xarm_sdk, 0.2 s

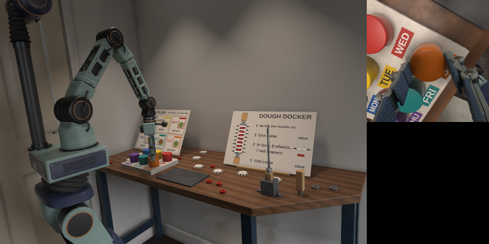R 427 84 83, 1 0 -100, -64 -77 0, 56. Base. Camera -298 -1020 472, 65 74 -17, 74 -66 -8
arm.set_servo_cartesian([426.7, 84.5, 83.4, -179.8, -0.2, -39.9])
arm.set_gripper_position(346)
base.move(0.0, 0.0, 0.0)

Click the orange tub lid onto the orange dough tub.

arm.set_servo_cartesian([427.6, 84.0, 78.4, -179.7, -0.3, -39.9])
arm.set_gripper_position(427)
